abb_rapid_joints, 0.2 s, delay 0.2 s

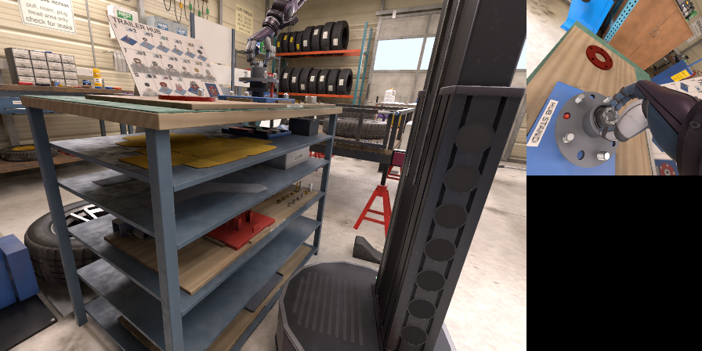R joints 105 52 -146 112 59 -10 26, 438 -169 1002, 0 0 -100, 60 80 -1, 40, tips 12 13 105, 19 66 105, 5 66 105, -8 34 56, -18 33 50. Torso joints 827. Base. Camera 131 707 891, 28 -91 -30, -95 -31 5
MoveAbsJ [104.6,52.1,-145.9,112.3,58.6,-10.0,26.4], vmax, fine, tool0;
g_MoveTo 40.0;
Set_thumb [12.5,13.0,104.6];
Set_index [19.5,65.6,105.3];
Set_middle [5.3,65.6,105.3];
Set_ring [-8.3,33.5,55.7];
Set_little [-18.0,32.9,49.9];
Set_torso [827.1];
Set_base [0.0,0.0,0.0];

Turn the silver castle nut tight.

MoveAbsJ [97.6,55.5,-134.5,106.9,107.9,-17.8,-35.1], vmax, fine, tool0;
Set_thumb [12.5,12.2,104.7];
Set_middle [5.3,65.0,105.5];
Set_ring [-8.4,33.8,55.3];
Set_little [-17.8,33.0,49.9];
Set_torso [828.2];
